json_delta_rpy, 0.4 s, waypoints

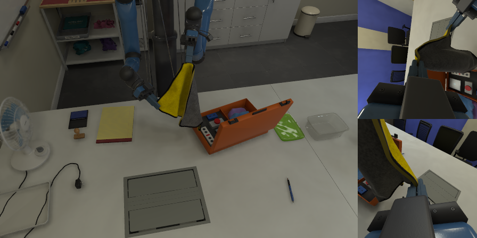R 585 -119 346, 70 59 -40, 71 -64 30, 7. L 532 34 545, 81 -26 -53, -54 3 -84, 6. Base. Camera 1443 -162 1182, -67 11 -74, 17 99 0

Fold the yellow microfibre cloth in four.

{"right": {"position": {"x": 1.6, "y": -26.3, "z": 21.2}, "rotation": {"roll": -10.6, "pitch": -0.5, "yaw": 1.0}, "grip": 0.08}, "left": {"position": {"x": 8.1, "y": 7.3, "z": -6.3}, "rotation": {"roll": -2.9, "pitch": 1.9, "yaw": -2.9}, "grip": 0.08}, "base": {"forward": 0.0, "left": 0.5, "turn_left": 0.0}}
